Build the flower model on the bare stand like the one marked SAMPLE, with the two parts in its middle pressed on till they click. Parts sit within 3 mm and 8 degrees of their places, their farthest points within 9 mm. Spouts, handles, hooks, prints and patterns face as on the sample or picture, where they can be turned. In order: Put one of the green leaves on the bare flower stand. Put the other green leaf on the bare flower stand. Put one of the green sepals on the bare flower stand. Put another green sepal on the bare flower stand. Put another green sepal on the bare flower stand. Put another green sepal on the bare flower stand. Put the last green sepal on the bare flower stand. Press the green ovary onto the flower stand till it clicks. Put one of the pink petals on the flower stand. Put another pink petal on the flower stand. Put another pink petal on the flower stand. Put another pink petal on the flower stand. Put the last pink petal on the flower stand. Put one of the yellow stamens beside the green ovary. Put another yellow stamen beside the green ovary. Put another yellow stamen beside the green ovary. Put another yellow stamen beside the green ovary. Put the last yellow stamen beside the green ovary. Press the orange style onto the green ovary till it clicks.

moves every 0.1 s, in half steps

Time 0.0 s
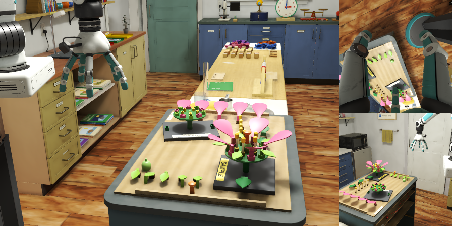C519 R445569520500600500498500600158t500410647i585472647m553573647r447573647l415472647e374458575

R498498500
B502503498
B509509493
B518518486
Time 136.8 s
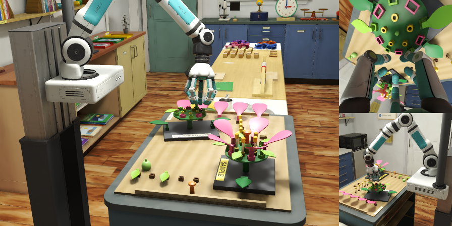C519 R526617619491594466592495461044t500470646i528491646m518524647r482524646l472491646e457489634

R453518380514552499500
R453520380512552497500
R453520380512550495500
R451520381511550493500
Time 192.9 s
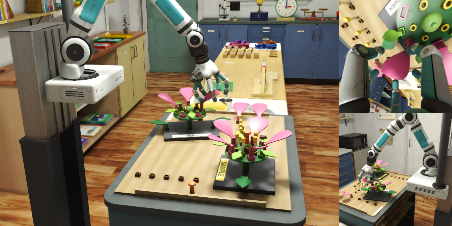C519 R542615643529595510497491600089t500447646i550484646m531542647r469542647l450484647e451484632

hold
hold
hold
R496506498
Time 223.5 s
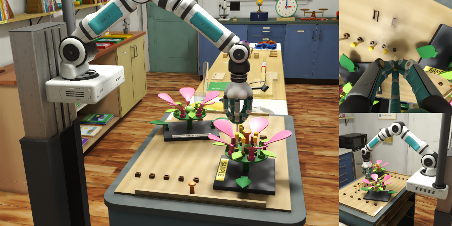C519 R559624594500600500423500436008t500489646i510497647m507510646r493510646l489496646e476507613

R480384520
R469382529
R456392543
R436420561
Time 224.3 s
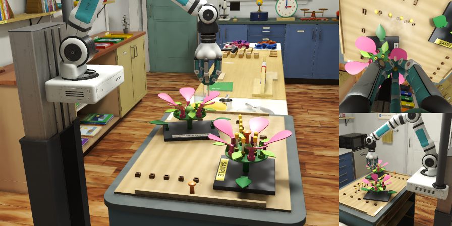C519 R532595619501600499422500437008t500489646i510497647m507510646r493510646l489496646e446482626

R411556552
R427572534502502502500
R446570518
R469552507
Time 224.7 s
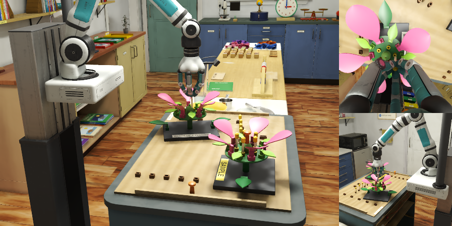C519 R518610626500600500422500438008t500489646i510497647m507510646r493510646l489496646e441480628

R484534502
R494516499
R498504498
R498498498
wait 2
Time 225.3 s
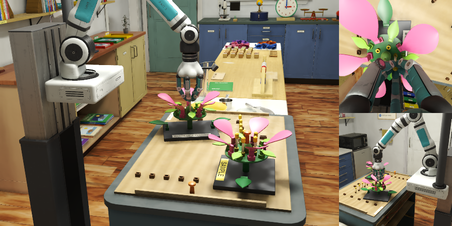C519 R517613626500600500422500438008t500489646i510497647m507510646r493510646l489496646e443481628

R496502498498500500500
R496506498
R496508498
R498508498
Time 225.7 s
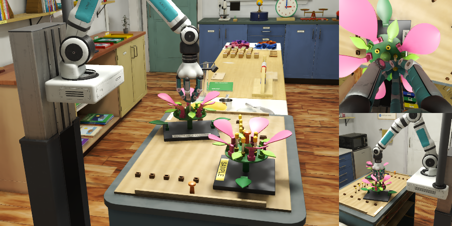C519 R517615626500600499422499438008t500489646i510497647m507510646r493510646l489496646e444481628

R498512498
R496514498
R496512498
R498510498
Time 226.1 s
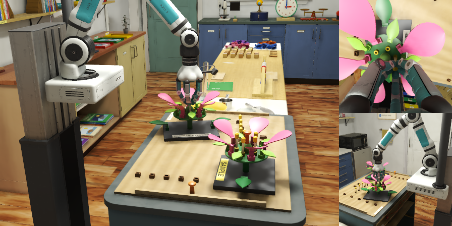C519 R517617626500600499422499438008t500489646i510497646m507510646r493510646l489496646e446482628

hold
R496502498
hold
hold
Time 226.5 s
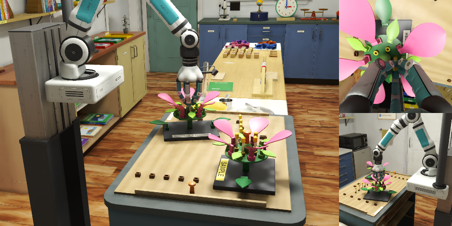C519 R517618626500600499422500438007t500489646i510497646m507510646r493510646l489496646e446482628

R496506498t500513492i481506487m489484488r511484488l518508488
R496508498t500522485i470509475m482474476r518474476l529511476
R496510498t500528478i463512464m478468465r523468465l537513465
R498512498
Rm478468465
R496512498l536513465
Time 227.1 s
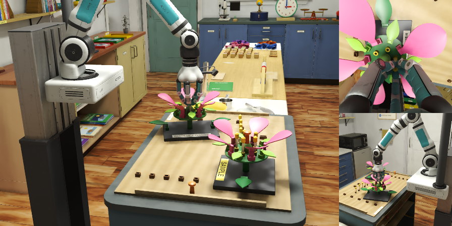C519 R517618626500600499422500438006t500490645i509497646m506509646r493510646l489497645e447482628

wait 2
R496506498t500515491i479506485m487482485r513482485l521508485
R496502498t500499500i499500500m500499500r500499500l501500500
Ri501500500m500501500r499500500l499500500
hold
Rt500500499i500500499m500500499r500500499l500500499
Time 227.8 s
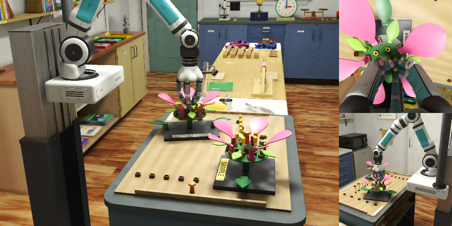C519 R517618626500600499422500438010t500488646i512497646m508511646r492511646l487496646e446482628

R496500498t500500499i500500499m500500499r500501499l500500499
R496486498t500495499i504499499m503503499r498504499l496499499
R500468496t500494500i506498500m504504500r497505500l494498500
R509446489t500494501i506497501m504504501
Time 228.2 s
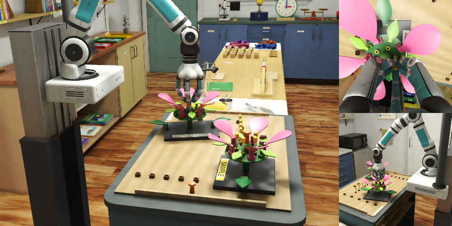C519 R518614626500600499422499438019t500483645i515496645m510514646r490515645l484495645e444481628

R526438481t500497501i504498501m502503501r499501501l497499501
R565450469t500499501m500501501
R600472459
R620500457500498500500
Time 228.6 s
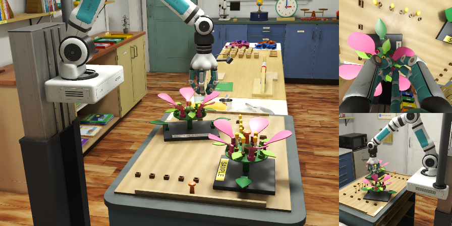C519 R534605619500600499422499438022t500481647i518494646m511515647r489515646l482494646e448483627

R626522456
R622538455500498500500
R612548452
R581568449502498498500
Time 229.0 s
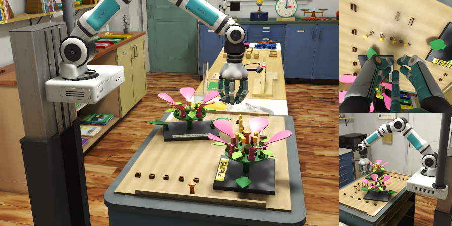C519 R560614610499600500423499437022t500481647i518494646m511515647r489515646l482494646e470499622

R549584447
R519574456
R505550471
R499524486
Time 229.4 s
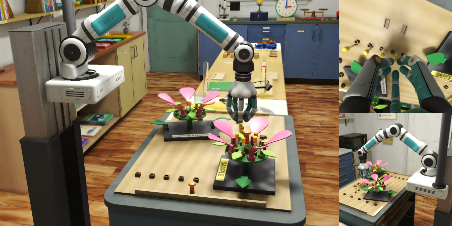C519 R565628602499600500423500436022t500481647i518494646m511515647r489515646l482494646e479510617

hold
hold
hold
R496510500
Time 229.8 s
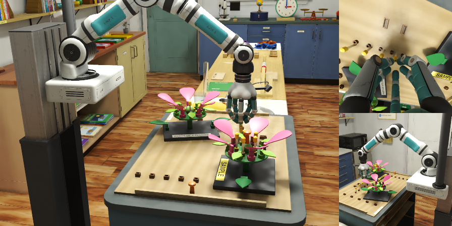C519 R565629602500600500423500436022t500481647i518494646m511515647r489515646l482494646e480511617

R496522498
R498530498
R500528498
R498526500
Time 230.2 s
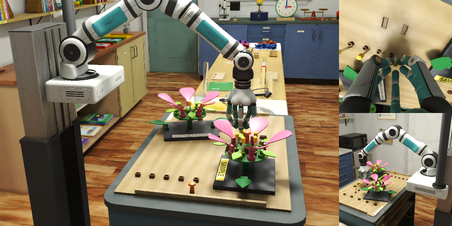C519 R565635602500600500423500436022t500481647i518494646m511515647r489515646l482494646e482514616

R496522498
R496512498
hold
hold
Rt500502500i499500500m499498500r500499500l501500500
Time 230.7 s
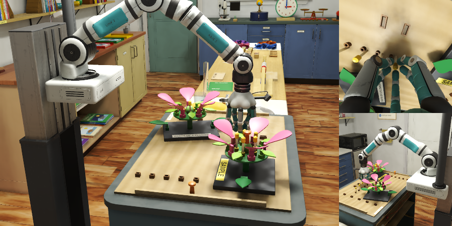C519 R564638602500600500423500436021t500481647i518494646m511515647r489515646l482494646e483515616

R498500500t500505500i496501500m497495500r502496500l504501500
Rt500505500
Rt500505500i496502500m496495499r503496500l504501500
Rt500505500i495502500m496495499r503496500l504501500
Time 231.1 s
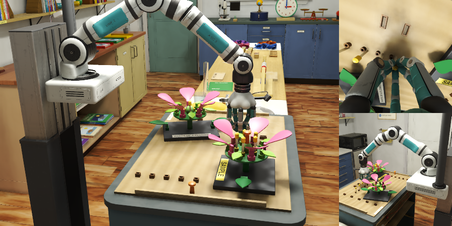C519 R564638602500600500423500436011t500487647i514495647m508511647r491511647l485495646e483515616

R498496498t500505500m496495500r503496500l504501500
R498490498t500500499i495501500m500500499r502498500l504502500
R498484498i494502500m500500499r500500499l505502500
R496478498t500505498i496501498m496494497r503496498l503501499
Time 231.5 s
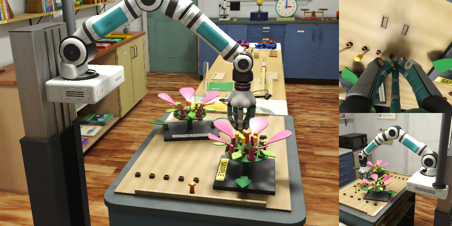C519 R564636602500600500423500436011t500486647i512496648m508511647r492511647l488496648e482515616

R494470501t500510496i491503494m492489494r506491494l508502494
R489452507t500513494i486505489m489484490r510486490l514504490
R480436518t500513493i484505489m489484488r511485489l516505489
R462424538
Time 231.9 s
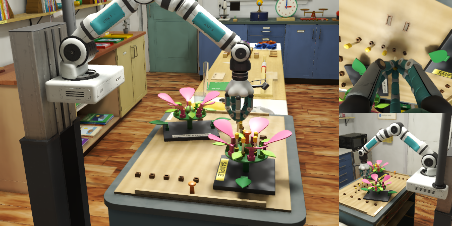C519 R561625605500600500423500436007t500489647i511497646m506509647r493509647l488496646e478508618

R446416556i486504491r511486490l515505491
R437416565t500513493
R433418570500502500500
R431420572
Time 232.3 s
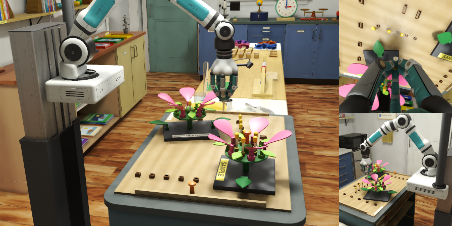C519 R548607619501600500423501437007t500489647i511496646m506509647r493509647l488496646e463493625

R429428568
R418468559
R410510546500502502500
R420542527
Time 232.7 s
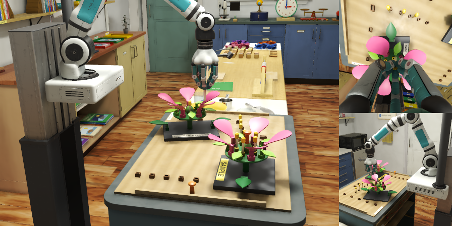C519 R531604631501600499422500437007t500489647i511496646m506509647r493509647l488496646e448483630

R441554510t500514492i487504492m489484488l514504491
R466548502
R486534500
R494516499
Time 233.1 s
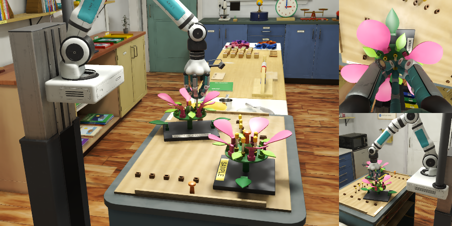C519 R525613632500600500422500437007t500489647i511496647m506509647r493509647l488496646e448483630

hold
hold
hold
R498500498502500496500i488504493m488484488l513504492
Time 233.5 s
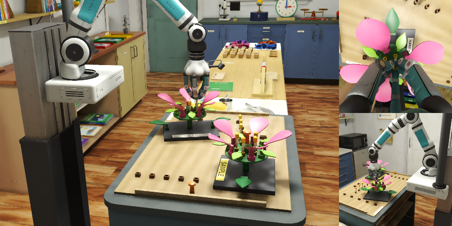C519 R525613632500600500422500437007t500489647i511496647m506509647r493509647l488496646e448483630

R496502498501500492500
R496504498
R498506498
R498512498
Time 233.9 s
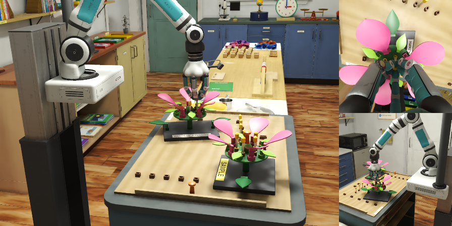C519 R525614632504600500422503437007t500489647i511496647m506509647r493509647l488496646e447483630

R496518498
R496522498
R496524498t500513493i485505490m489485489r510487490l514505491
hold
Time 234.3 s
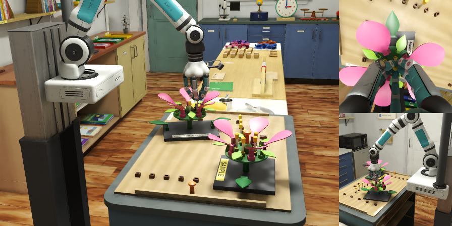C519 R525614632505600500422504437006t500488647i511496647m507509647r493509646l489496646e448483630

hold
hold
R492510497
R492500497
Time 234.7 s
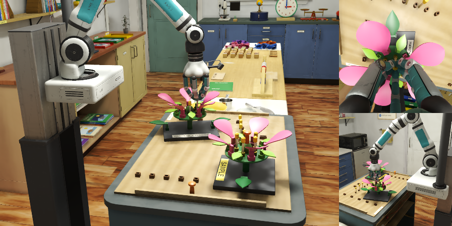C519 R525614632504600500422503437007t500488647i511496646m507509647r493509646l489496646e447483630

R494494499
R496492498
R496492498
hold
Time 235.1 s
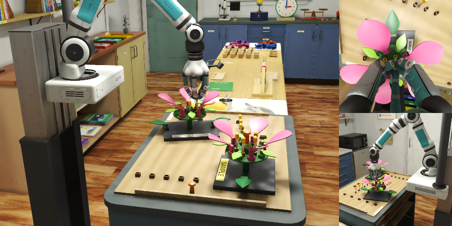C519 R524613632504600500422503437007t500489647i511496646m506509647r493509647l489496646e446482630

hold
R498498498
hold
R498500498502500496500
R498500498501500492500
R496500498
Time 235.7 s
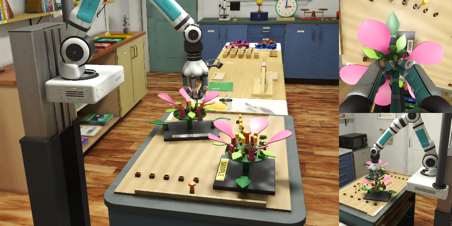C519 R524613632507600501422506437007t500489647i511496646m506509647r493509647l489496646e445482630

R498502498
R498506498
R498508498
hold
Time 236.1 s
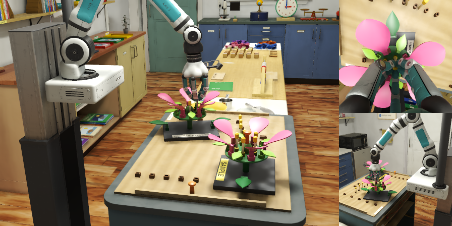C519 R524615632507600500422506437007t500489647i511496646m506509647r493509647l489496646e446482630

hold
hold
R498506498
R498510498
R498512498
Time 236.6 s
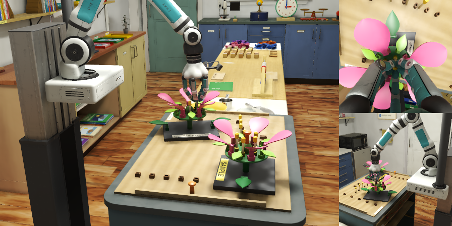C519 R524616632507600500422506437007t500489647i511496646m506509647r493509647l489496646e447483630

R496510498
hold
hold
hold
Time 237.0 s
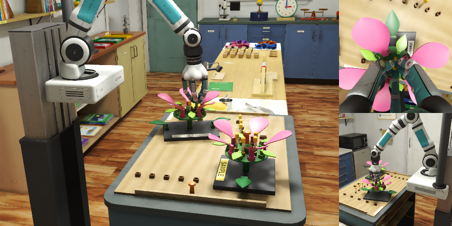C519 R524617632507600500422506437007t500489647i511496646m506509647r493509647l489496646e448483630

R498502498t500509495i489504494m492488492r508489493l511503494
R498504498t500503499i496501498m497496498r503496498l504501498
Rt500499500i501500500m500501500r500501500l499500500
hold
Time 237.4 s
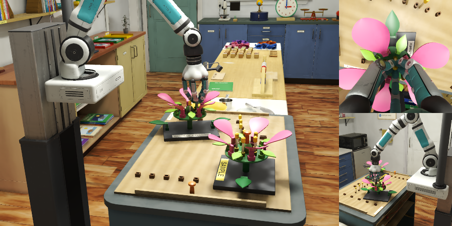C519 R525617632507600500422506437010t500487648i512496647m507510648r492510647l487496647e448483630

Rt500499499m500501499r500501499
R496500498i501500500m500501500r499501500l499500500
R496486498t500497500i503499500m502502500r498502500l497499500
R496470498t500493500i507498500m505506500r496506500l493498500
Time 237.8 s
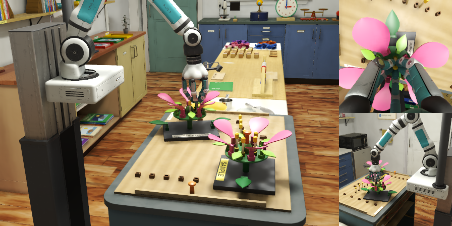C519 R524616632507600500422506437014t500485647i514495647m508512648r491512647l486495646e447483630

R502454500t500494500i506498500m504505499r497505500
R514448500t500497499i503499500r498503500l496499500
R549466489500500502500m501501499l499500500
R586492475500500504500l501500501
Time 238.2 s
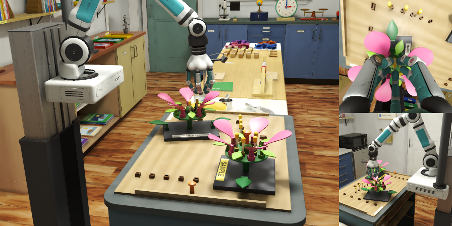C519 R532608631506600500422505437023t500481646i518494647m511516646r489516647l481494646e446482630

R607518464499498506500l501500500
R610532460
R608540458500498504500
R600544457
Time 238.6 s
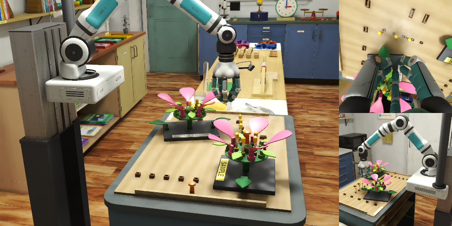C519 R556615623501600500423501436023t500481646i518494647m511515646r489516647l482494646e466495627

R577554451500500502500
R553560450
R528552457500498500500
R509536471
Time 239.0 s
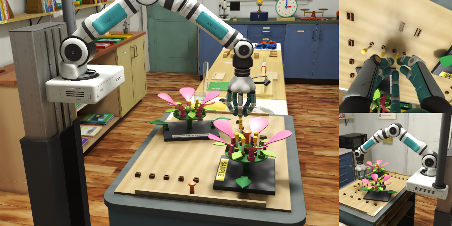C519 R566627613499600501423500436023t500481646i518494647m511515646r489516647l482494646e480510622

R498516484
hold
hold
hold
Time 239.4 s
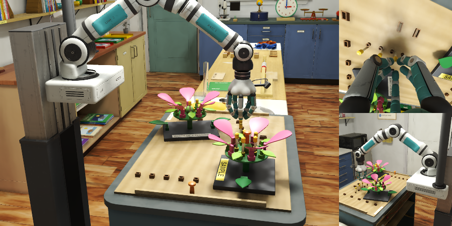C519 R566629612500600500424500436023t500481646i518494647m511515646r489516647l482494646e480511621

R498510498
R498524498
R498530498
R498528500
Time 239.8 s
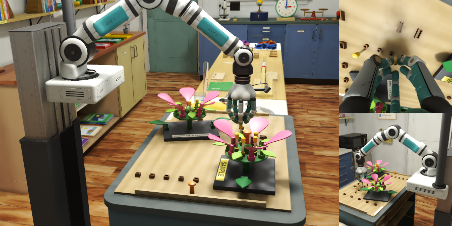C519 R566634612500600500424500436023t500481646i518494647m511515646r489516647l482494646e482513621

R498526500
R498520498
R498510498
hold
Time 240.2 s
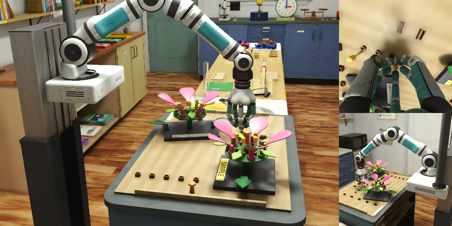C519 R566638612500600500424500436023t500481646i518494647m511515646r489516647l482494646e484515621

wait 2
R496500498t500503500i496501500m498498500r502497500l503501500
Rt500505500i495502500m497497500r503496500l504501500
Ri495502500r503496500
R498498498t500505500i495502500m497496500r503496500l505502500
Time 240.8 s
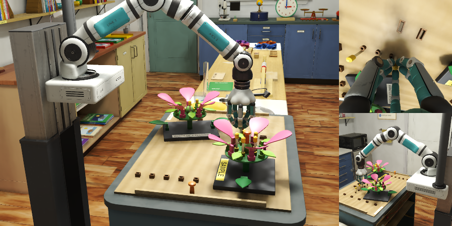C519 R566638612500600500424500436015t500485646i514495647m509513646r491513647l485495646e484515621

Rt500505500i494502500m498496500r503496500l504502500
Rm498496500r503495499l505502500
R498492498t500500499i499500499m497496500r501499499l501500500
R498486498t500503498i494502496m498497498r503495497l505501497
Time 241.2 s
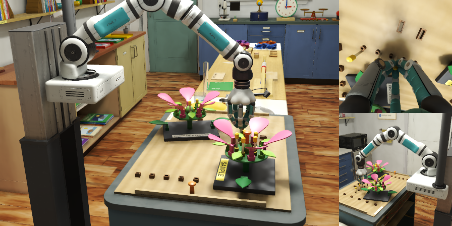C519 R566637612500600500424500436010t500487647i512496648m508511647r492511648l487496648e483515621

R496478498t500508495i488504492m494492494r507491493l510503493
R494468499t500512493i483506489m492489490r510486490l515505490
R490448501t500511494m491488491r510486490l515505491
R479430506
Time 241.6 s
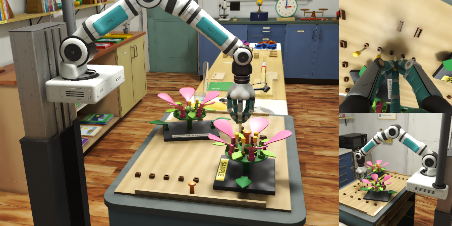C519 R565631612500600500424500436008t500489646i511497647m507510646r493510647l489496646e481511621

R456418521500502500500
R438412537i484505490
R421420551
R410434562
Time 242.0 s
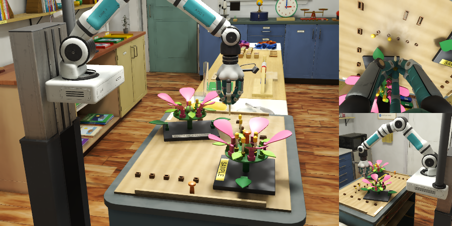C519 R553613620501600500423501436008t500489646i511497647m507510646r493510647l489496646e467496625

R407442566500502502500
R407446566
R404462565500502502500
R404484561
